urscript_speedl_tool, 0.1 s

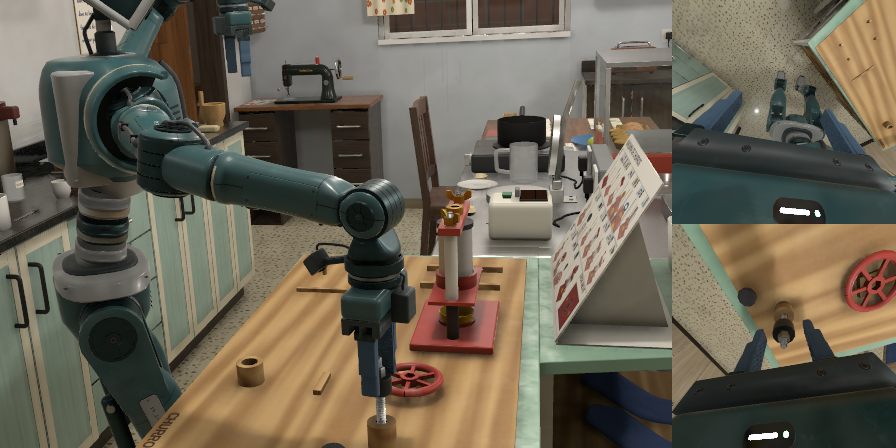R 27 449 912, 0 100 1, 37 -1 93, 52. L -219 148 1811, 0 100 0, 36 0 -93, 110. Base. Camera 1442, -2 27 96, 100 6 0

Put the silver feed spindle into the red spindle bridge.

speedl(in_tool([0.001, -0.002, 0.026, 0.01, 0.03, 0.00]), a=5) # right
rq_move(135) # right
speedl(in_tool([0.000, 0.000, 0.000, 0.00, 0.00, 0.00]), a=5) # left
rq_move(0) # left
set_base([0.000, 0.000, 0.00])
